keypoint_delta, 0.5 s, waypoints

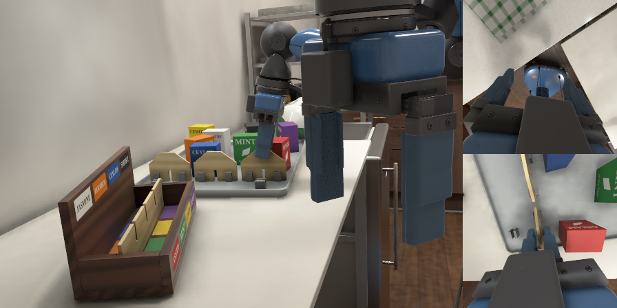R 50 218 940, -20 98 4, 24 0 97, 17. L 94 122 332, 0 100 0, -42 0 91, 94. Base. Camera 287, -2 23 97, 100 8 0

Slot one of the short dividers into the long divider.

R500489501504501516496501483 B500500500
